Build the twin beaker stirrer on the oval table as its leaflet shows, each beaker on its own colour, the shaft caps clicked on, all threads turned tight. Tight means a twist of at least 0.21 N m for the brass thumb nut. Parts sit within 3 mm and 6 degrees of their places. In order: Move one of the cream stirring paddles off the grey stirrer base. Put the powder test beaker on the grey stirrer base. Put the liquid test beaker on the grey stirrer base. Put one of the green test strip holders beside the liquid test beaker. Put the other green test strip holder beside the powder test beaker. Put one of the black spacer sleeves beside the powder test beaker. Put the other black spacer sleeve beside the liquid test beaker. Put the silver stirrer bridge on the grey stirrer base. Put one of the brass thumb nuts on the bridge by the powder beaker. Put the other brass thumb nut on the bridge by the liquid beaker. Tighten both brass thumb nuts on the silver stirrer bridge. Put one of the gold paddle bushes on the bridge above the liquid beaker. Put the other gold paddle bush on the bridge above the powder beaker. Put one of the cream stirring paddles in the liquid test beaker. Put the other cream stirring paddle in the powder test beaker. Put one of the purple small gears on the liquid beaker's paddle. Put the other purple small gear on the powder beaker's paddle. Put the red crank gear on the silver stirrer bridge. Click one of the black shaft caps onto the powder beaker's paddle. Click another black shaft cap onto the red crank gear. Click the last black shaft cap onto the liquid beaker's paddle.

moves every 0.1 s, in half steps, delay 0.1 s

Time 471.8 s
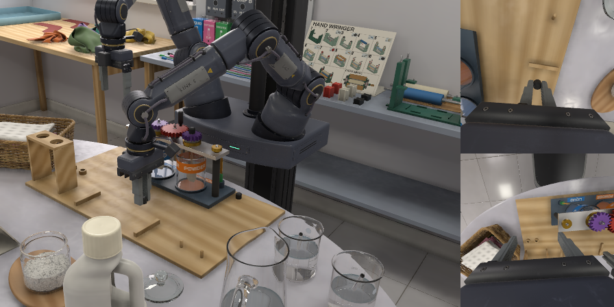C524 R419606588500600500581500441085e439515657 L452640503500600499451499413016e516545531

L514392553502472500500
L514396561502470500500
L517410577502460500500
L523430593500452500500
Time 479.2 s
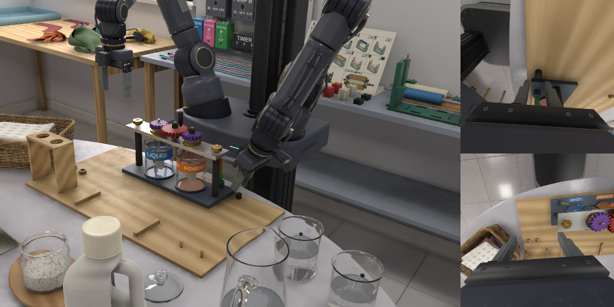C524 R419606588500600500581500441085e439515657 L510652538466591525441500420031e566530534

L500514500
L500528500500498502500
L500534500
L500528500
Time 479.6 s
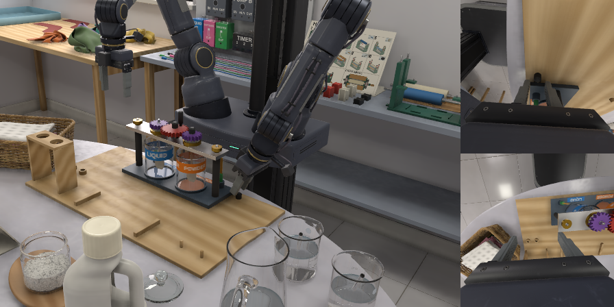C524 R419606588500600500581500441085e439515657 L510657538465590525441500419031e565534530

L500516502
L500506502
hold
L500498502500500500469
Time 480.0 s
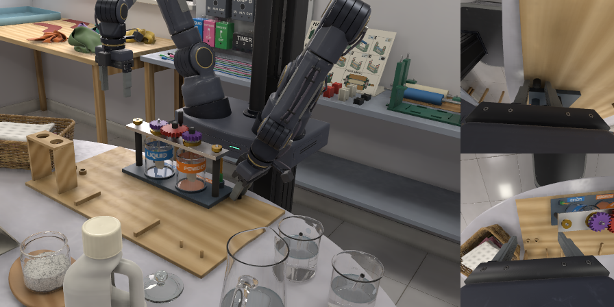C524 R419606588500600500581500441085e439515657 L510659538465590525441500419031e564536528

hold
hold
hold
hold
hold
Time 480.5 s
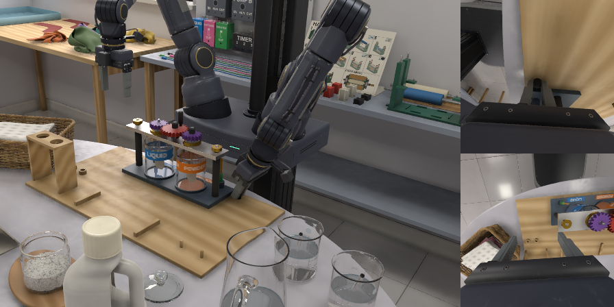C524 R419606588500600500581500441085e439515657 L509659538465590525441500419016e564536528

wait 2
L508472497
L514440493
L514408499500498500500
L507388510500496500500
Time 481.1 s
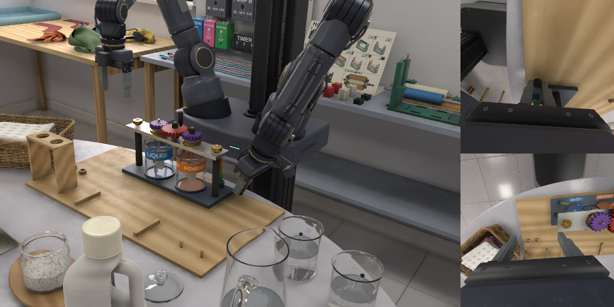C524 R419606588500600500581500441085e439515657 L511651537465591525441500419016e569528538

L494382527500494500500
L483384539500492500500
L475384546502492500500
L473386548502492500500
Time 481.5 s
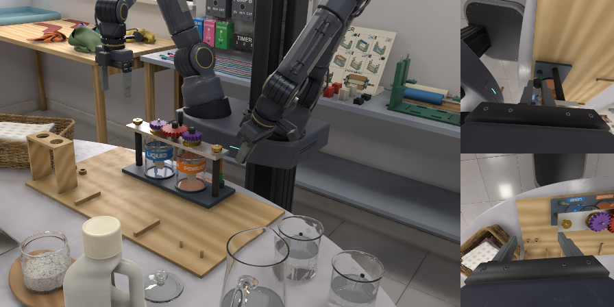C524 R419606588500600500581500441085e439515657 L509627543464591522446499416016e574515563

L469390548502490502500
L460394553502488502500
L438414557502484502500
L414438560500478500500
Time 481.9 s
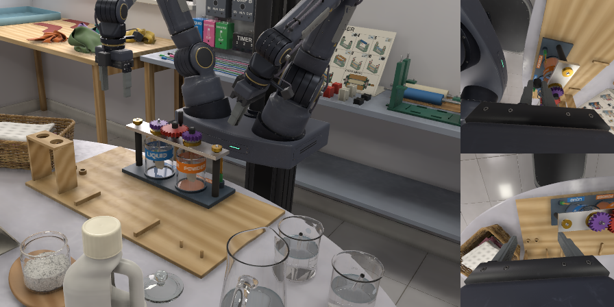C524 R419606588500600500581500441085e439515657 L503608551463591520451499413016e579513578

L396468558500474500500
L390490554500474502500
L383506544502474504500
L378518535502474504500
